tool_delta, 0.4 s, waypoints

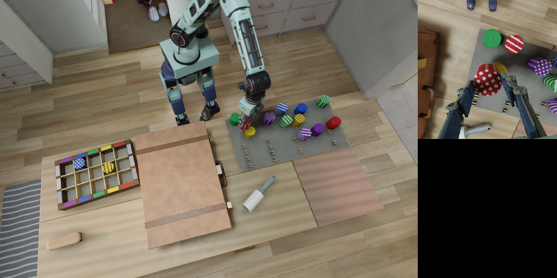R 171 910 469, 0 100 0, 71 -1 71, 53. Base. Camera 1116, -1 93 37, 100 1 0

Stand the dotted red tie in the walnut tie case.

R580386444500500527496 B500500500
